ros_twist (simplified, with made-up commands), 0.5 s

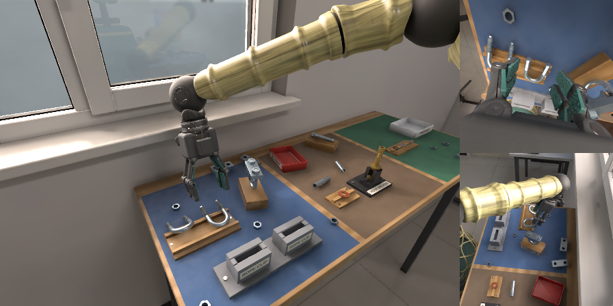R 697 110 83, -34 -5 -94, 16 -99 0, 70. Camera 238 228 465, 80 -31 -51, -36 -93 -1

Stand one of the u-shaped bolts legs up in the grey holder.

twist: {linear: {x: -0.014, y: -0.002, z: -0.038}, angular: {x: 0.00, y: 0.00, z: 0.02}}
gripper: {position: 0.070}
